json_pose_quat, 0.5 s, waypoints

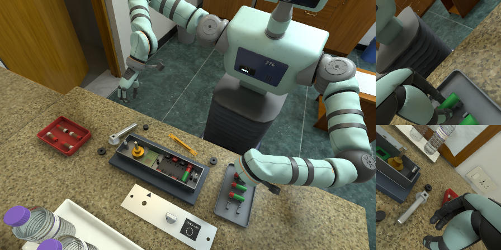R 487 -351 111, 0 0 -100, 99 -15 0, 19, tips 13 24 104, 20 55 105, 6 55 105. L 494 126 25, 14 2 -99, 98 16 14, 3, tips 13 -27 104, 14 -49 106, 6 -36 59. Base. Camera 852 72 646, -56 -27 -79, -52 85 8
{"right": {"position": [0.487, -0.351, 0.111], "rotation": [0.001, 0.758, 0.652, 0.000], "gripper": 0.019, "thumb": [0.013, 0.024, 0.104], "index": [0.020, 0.055, 0.105], "middle": [0.006, 0.055, 0.105]}, "left": {"position": [0.494, 0.126, 0.025], "rotation": [0.048, 0.646, 0.760, 0.055], "gripper": 0.003, "thumb": [0.013, -0.027, 0.104], "index": [0.014, -0.049, 0.106], "middle": [0.006, -0.036, 0.059]}, "base": [0.000, 0.000, 0.000]}

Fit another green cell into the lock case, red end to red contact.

{"right": {"position": [0.487, -0.350, 0.111], "middle": [0.006, 0.056, 0.105]}, "left": {"position": [0.514, 0.082, 0.075], "rotation": [0.037, 0.510, 0.857, 0.063], "gripper": 0.000, "thumb": [0.014, -0.036, 0.102], "index": [0.015, -0.039, 0.103], "middle": [0.006, -0.036, 0.053]}}
